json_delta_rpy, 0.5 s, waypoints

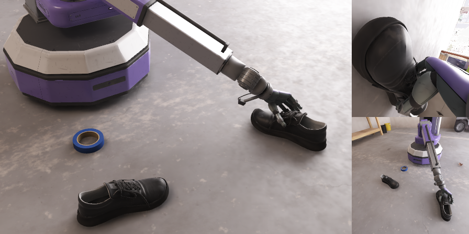R 787 503 54, 80 12 -59, -34 90 -28, 86, tips 15 -3 122, 21 98 121, 4 98 123, -12 99 120, -28 97 101. Camera 1716 -549 1109, -68 41 -61, 52 86 0

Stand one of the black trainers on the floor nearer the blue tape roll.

{"arm": {"position": {"x": 0.0, "y": 0.0, "z": -0.1}, "grip": 0.60, "thumb": {"thumb_x": 0.1, "thumb_y": 7.9, "thumb_z": -0.1}, "index": {"index_x": 0.1, "index_y": -14.2, "index_z": 2.2}, "middle": {"middle_x": 0.0, "middle_y": -9.6, "middle_z": 0.1}, "ring": {"ring_x": 0.0, "ring_y": -16.1, "ring_z": 0.0}, "little": {"little_x": 0.8, "little_y": -12.5, "little_z": 4.7}}}
